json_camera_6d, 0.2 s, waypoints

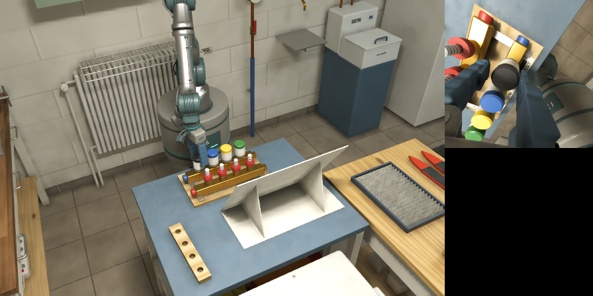R -107 34 1569, 5 78 62, -60 -48 64, 53. Base. Camera 1973, -5 -78 -63
{"arm": {"position": [-0.107, 0.034, 1.569], "rotation": [-0.799, 0.404, -0.446, -0.600, -0.478, 0.642], "gripper": 0.053}, "base": [0.000, 0.000, 0.000]}

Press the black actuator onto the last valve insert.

{"arm": {"position": [-0.109, 0.013, 1.554], "rotation": [-0.802, 0.402, -0.442, -0.596, -0.480, 0.644], "gripper": 0.053}, "base": [0.000, 0.000, 0.000]}
